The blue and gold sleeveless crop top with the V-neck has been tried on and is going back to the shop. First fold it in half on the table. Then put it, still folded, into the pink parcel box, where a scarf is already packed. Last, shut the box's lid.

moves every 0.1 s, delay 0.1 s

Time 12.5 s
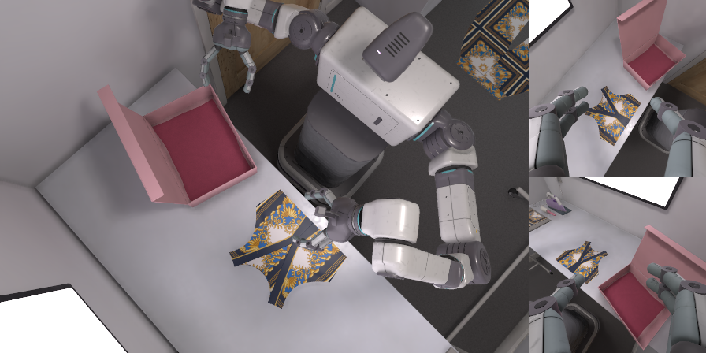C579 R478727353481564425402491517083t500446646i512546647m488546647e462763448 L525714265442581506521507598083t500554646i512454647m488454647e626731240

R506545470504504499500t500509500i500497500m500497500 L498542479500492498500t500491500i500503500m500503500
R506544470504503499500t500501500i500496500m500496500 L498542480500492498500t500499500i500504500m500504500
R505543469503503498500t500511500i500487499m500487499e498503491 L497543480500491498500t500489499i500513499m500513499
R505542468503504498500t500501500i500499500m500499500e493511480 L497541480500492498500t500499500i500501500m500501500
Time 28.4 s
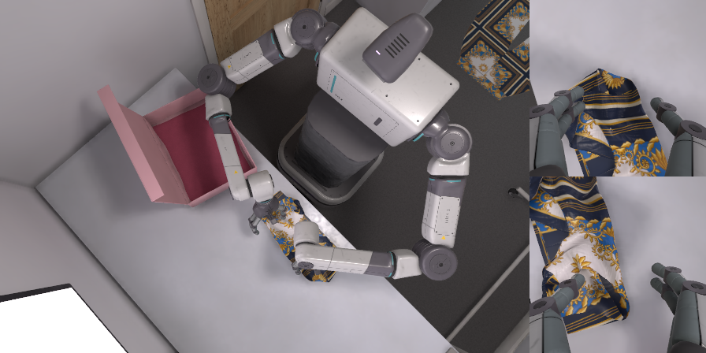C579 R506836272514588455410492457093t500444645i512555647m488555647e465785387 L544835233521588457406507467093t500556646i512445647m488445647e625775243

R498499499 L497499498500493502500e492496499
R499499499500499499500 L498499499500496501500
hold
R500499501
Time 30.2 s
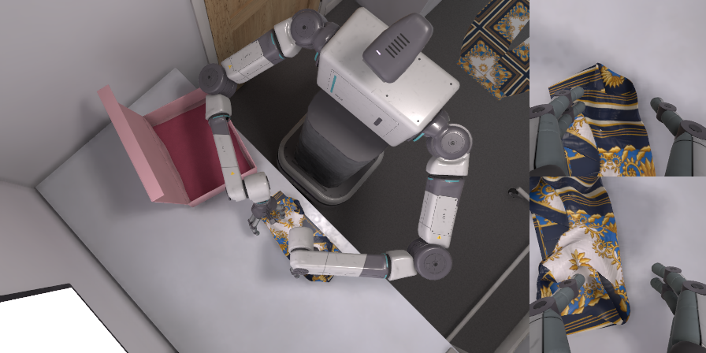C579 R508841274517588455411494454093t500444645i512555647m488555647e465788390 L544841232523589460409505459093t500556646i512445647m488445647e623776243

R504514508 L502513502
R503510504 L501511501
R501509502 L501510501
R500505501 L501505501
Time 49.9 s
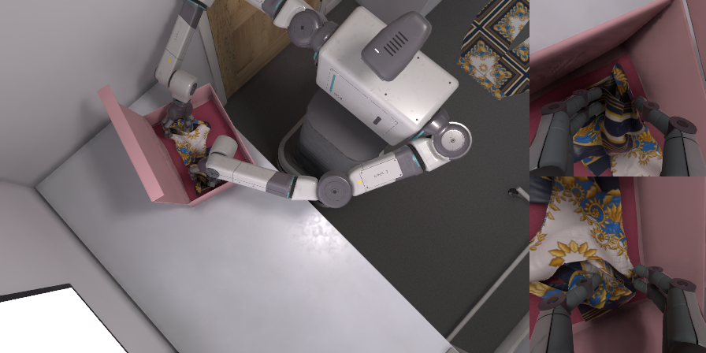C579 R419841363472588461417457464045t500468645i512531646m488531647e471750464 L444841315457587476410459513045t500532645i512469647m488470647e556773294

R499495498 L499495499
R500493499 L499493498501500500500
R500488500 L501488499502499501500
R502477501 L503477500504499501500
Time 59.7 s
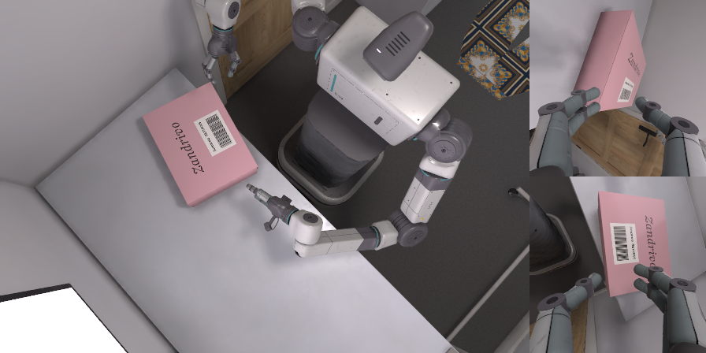C579 R468778388489588455414469460045t500468645i512530646m488531647e524737494 L496805296432549555455414522049t500534646i512467647m488467647e623810266

hold
hold
hold
hold
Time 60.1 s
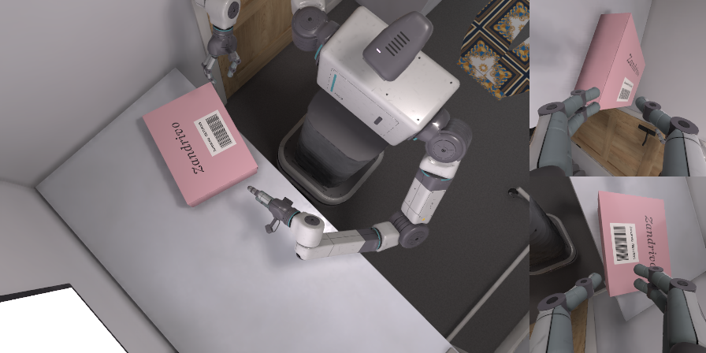C579 R468778388489588455414469460045t500468645i512530646m488531647e524737494 L496804295432549555455414522050t500534646i512467647m488467647e623810266

hold
hold
hold
hold
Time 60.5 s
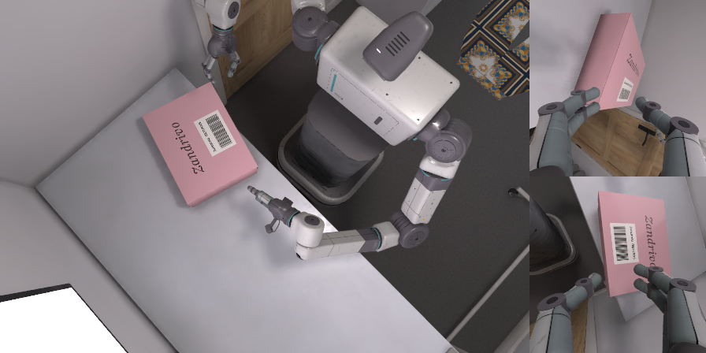C579 R468778388489588455414469460045t500468645i512530646m488531647e524737494 L496804295432549555455414522050t500534646i512467647m488467647e623810266

hold
hold
hold
hold
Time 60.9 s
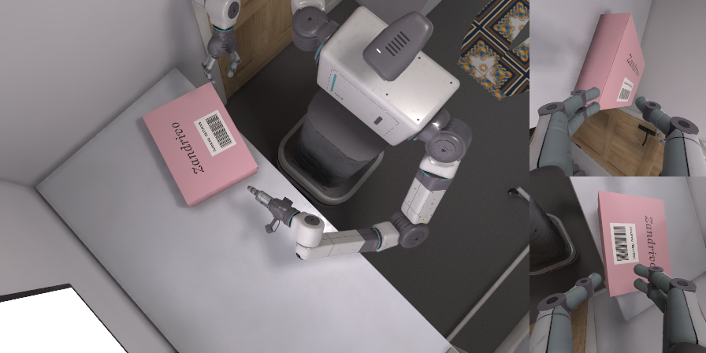C579 R468778388489588455414469460045t500468645i512530646m488531647e524737494 L496804295432549555455414522050t500534646i512467647m488467647e623810266

done
